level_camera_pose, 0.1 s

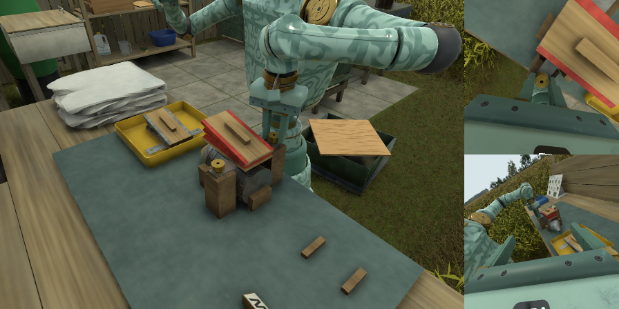R -164 161 975, 39 21 -90, -92 13 -37, 110. L 95 363 549, 0 100 0, -88 0 47, 26. Base. Camera 1397, 0 61 79, 100 0 0
R459540494539521410408513463110 L524591387500600500412500547026 B500500500

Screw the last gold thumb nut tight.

L524591387499600500444500583016
